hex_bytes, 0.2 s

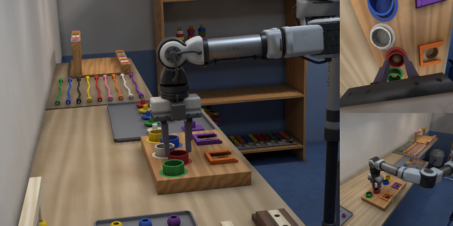R -2 412 1255, 1 100 -1, 99 -1 16, 40. Base. Camera 481, -1 25 97, 100 5 0

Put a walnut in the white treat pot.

800800800800800800A3A800800800
